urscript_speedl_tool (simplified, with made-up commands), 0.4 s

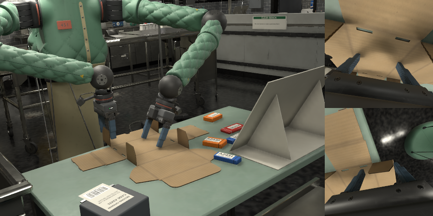R -233 451 1246, 0 100 0, -53 0 85, 82. L -70 486 1234, -39 89 -24, 52 0 -85, 103. Base. Camera 504, -2 28 96, 100 6 0

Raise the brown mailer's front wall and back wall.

right: speedl(in_tool([-0.002, -0.064, -0.048, 0.00, 0.00, 0.00]), a=5)
right: rq_move(65)
left: speedl(in_tool([0.000, -0.001, 0.001, 0.00, 0.00, 0.00]), a=5)
left: rq_move(15)
set_base([0.000, 0.000, 0.000])
